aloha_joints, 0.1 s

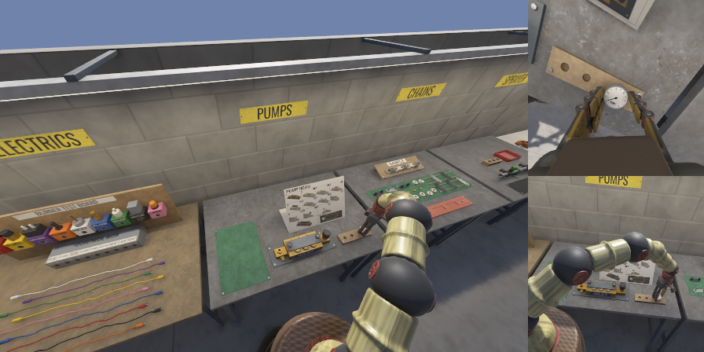R joints 32 58 24 52 0 45 -83, 667 -394 58, 0 0 -100, 77 -64 0, 50. Torso joints 415. Base. Camera 63 191 1059, 72 5 -69, 7 -100 0
[0.557, 1.020, 0.415, 0.911, 0.006, 0.788, -1.443, 0.38, 0.415, 0.000, 0.000, 0.000]

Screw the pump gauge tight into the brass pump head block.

[0.556, 1.011, 0.416, 0.916, 0.006, 0.789, -1.443, 0.31, 0.415, 0.000, 0.000, 0.000]
